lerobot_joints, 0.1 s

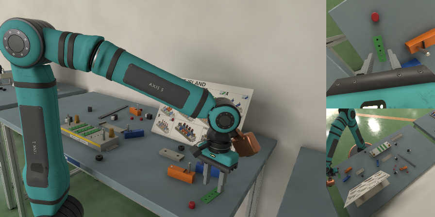R joints 71 -5 118 0 67 -49, 225 -486 41, 0 1 -100, 39 92 1, 40. Camera -385 -568 469, 88 37 -31, 40 -92 4
{"j1.pos": 71.4, "j2.pos": -5.4, "j3.pos": 118.2, "j4.pos": 0.2, "j5.pos": 67.4, "j6.pos": -48.5, "grip.pos": 36}

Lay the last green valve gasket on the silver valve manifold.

{"j1.pos": 71.5, "j2.pos": -5.0, "j3.pos": 119.1, "j4.pos": 0.2, "j5.pos": 66.0, "j6.pos": -48.6, "grip.pos": 36}
